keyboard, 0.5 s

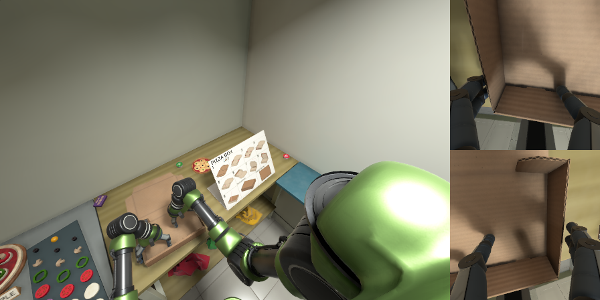R -191 798 391, 15 98 11, 83 -19 53, 118, tips 0 -61 151, 12 74 147, -12 74 147. L -306 812 247, -4 98 -20, 86 13 50, 104, tips 0 61 145, 12 -60 147, -12 -60 147. Base. Head -33 41. Camera 1699, 0 66 75, 100 0 0

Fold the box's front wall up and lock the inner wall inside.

R> d39 r27 s112 i9 e2 j16 z8 thumb 0 -15 -5 L> d1 x15
